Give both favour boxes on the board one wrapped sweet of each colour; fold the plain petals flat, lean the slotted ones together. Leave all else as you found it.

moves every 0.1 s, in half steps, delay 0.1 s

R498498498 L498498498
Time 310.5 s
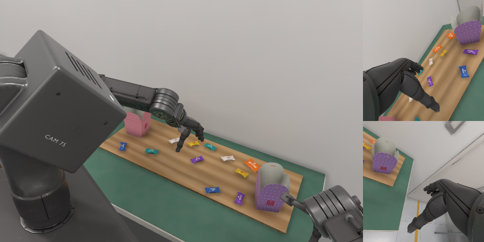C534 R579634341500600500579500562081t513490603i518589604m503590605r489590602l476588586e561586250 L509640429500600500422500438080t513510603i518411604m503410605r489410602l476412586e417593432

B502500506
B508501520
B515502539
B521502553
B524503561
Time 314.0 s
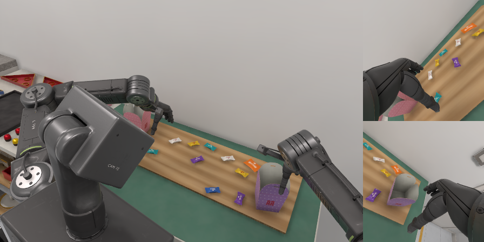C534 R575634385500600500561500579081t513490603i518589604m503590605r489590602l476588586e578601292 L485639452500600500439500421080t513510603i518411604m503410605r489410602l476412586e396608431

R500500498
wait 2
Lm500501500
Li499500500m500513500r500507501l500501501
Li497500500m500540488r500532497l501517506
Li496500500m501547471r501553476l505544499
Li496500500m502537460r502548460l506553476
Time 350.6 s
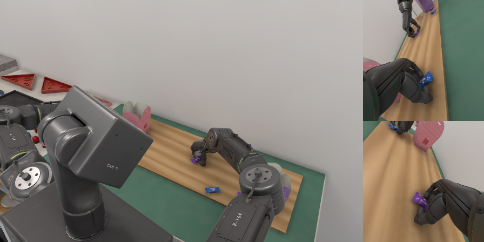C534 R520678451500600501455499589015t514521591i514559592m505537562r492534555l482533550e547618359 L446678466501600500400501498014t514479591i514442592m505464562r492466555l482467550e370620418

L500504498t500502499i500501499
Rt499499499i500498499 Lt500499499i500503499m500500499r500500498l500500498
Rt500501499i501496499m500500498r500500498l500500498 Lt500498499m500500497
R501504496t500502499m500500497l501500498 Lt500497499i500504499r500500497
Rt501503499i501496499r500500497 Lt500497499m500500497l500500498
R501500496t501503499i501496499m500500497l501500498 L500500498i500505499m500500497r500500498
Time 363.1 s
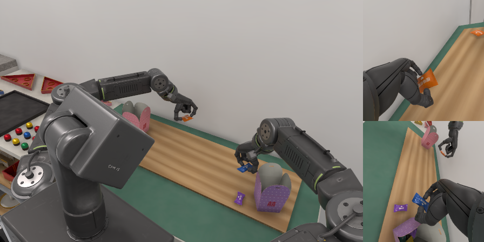C534 R553644406513599490451515586011t514523591i514555592m505538554r491535548l482534544e572594318 L505645475512598484416502446023t513485590i514435591m505462554r492464548l482465544e415609435

R554480483495482493500 L379468545517514510500e434500489
R556482482495482493500 L379470545517514510500e438500486
R556486480495482493500 L379472545517514508500e442504486
R558488480497482492500 L379478545517514508500e443508483
R558492480497482492500 L379486545519514507500e445506481
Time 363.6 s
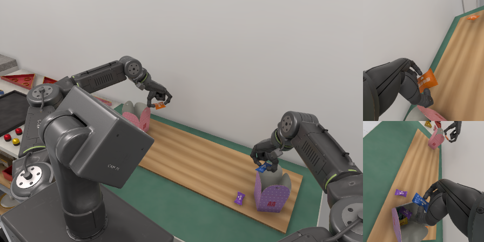C534 R566640403519598489440520578011t514523591i514555592m505538554r491535548l482534544e573595317 L478639486505600496410503456023t513485590i514435591m505462554r492464548l482465544e399609433

R556498480497482492500 L383494542519514507500t501497500i500503500e449510481
R546506484497486494500 L404510533515510506500
R533510488497490496500 L430522522511508505500t501498500i500502500m500501501r500501501l500500501
R519508493 L463520511m500501502r500501502l500501502
R509504495500498498500
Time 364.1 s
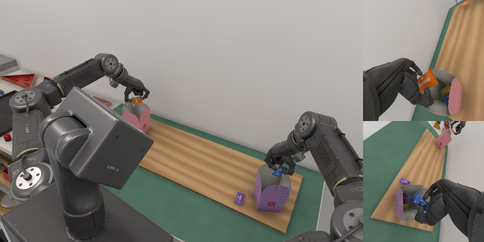C534 R576641399524596490433524570011t514523591i514555592m505538554r491535548l482534544e574598316 L457641494501600507407504464023t514485591i513435592m505463555r492465549l482466545e387612428

Lm500500502
hold
hold
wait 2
L501498496
L503498495
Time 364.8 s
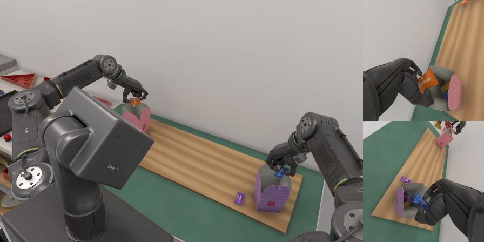C534 R577641399525596490433525570011t514523591i514555592m505538554r491535548l482534544e574598316 L456641495501600508407504464023t514485591i513435592m505463557r492465550l482466546e387612428

hold
hold
hold
R500528498 L502522498
R500558498 L502546498
R500584498e510534501 L502566498500500502500
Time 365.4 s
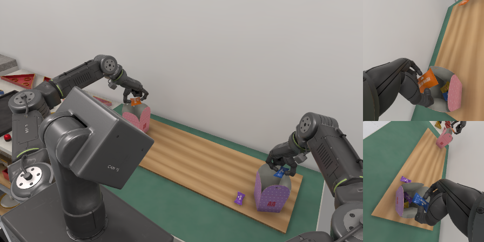C534 R576643399525596490433525570011t514523591i514555592m505538554r491535548l482534544e575600316 L457643494501600508407504464023t514485591i513435592m505463557r492465550l482466546e387613429

R500588498e508530501 L502570498
R499576496502500502500 L501560496
R499556496 L499544496
R499530496 L499522496
hold
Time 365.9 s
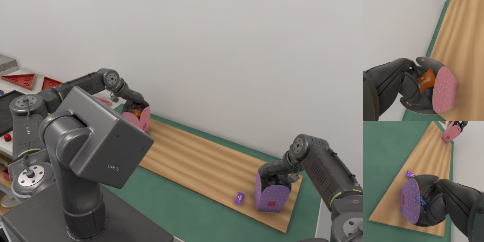C534 R576660399524597490433524570011t514523591i514555592m505538554r491535548l482534544e576606316 L457656494500600508407503464023t514485591i513435592m505463557r492465550l482466546e386617428

hold
hold
hold
hold
hold
R502498498
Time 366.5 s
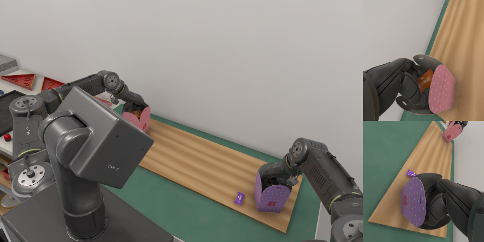C534 R576661399524597490433524570011t514523591i514555592m505538554r491535548l482534544e576606315 L457657494500600508407503464023t514485591i513435592m505463557r492465550l482466546e386617428

hold
Lt499498499
hold
hold
R499498496t500502499i500498499 Lt500499500
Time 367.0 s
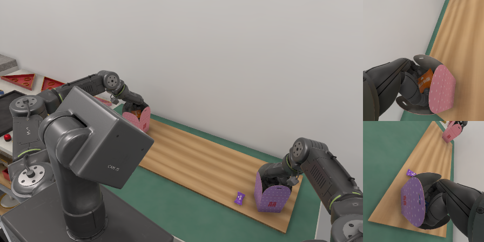C534 R577660399524597490433524570011t514523591i514555592m505538554r491535548l482534544e576606315 L457656494500600508407503464023t513485590i513435592m505463557r492465550l482466546e386617428

R499494496t501500500i500499500 L500494498t501500500i500501500
R499490496t500499500i500501500 L500490498t501501500i500499500
R500486498t500498500i500502500 L500482498t499502500i500498500
R500478498t499497500i500503500 L499464496t498504501i500496500m500500501r500500501l500500501
R500466498t499496500 L505444493500502500500t498504501m500500503r500500502l500501502
